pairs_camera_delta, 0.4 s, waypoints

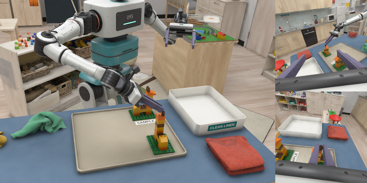R 93 69 1118, 76 45 47, 24 48 -84, 15. L 222 -246 1374, -15 74 -65, -99 -10 12, 128. Base. Camera 783, 4 -88 -48

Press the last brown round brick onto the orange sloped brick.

R: position x=+1 y=+15 z=+8 rotation rx=+0.0 ry=+0.0 rz=-0.1 grip=-15 | L: position x=+0 y=+0 z=+0 | base forward=+0 left=+0 turn_left=+0.0
